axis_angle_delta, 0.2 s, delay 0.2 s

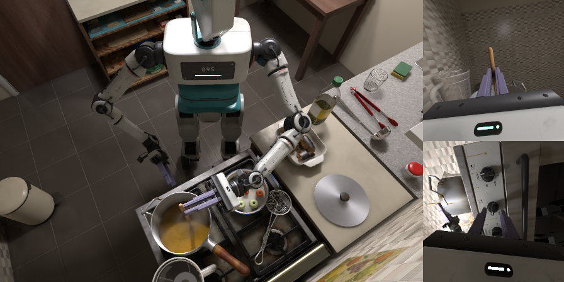R 436 -185 795, 87 49 0, -15 26 -96, 40. L 649 -76 1130, 42 -89 15, -90 -43 0, 11. Base. Camera 864 13 1978, -48 0 -88, 1 100 -1

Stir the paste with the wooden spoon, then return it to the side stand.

right position: 0.0 0.0 0.0
left position: -0.5 -5.4 0.0; rotation: -0.12 -0.05 -0.99 4.1; gripper: 0.0
base: 0.0 0.0 0.0
